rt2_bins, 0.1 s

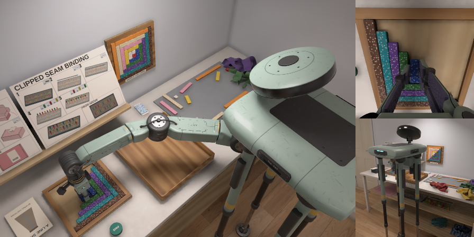R 492 640 47, 1 0 -100, 100 9 1, 21. Base. Camera -213 710 1203, 52 -42 -74, -61 -79 2

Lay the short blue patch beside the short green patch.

0 126 126 127 128 128 128 232 128 128 128
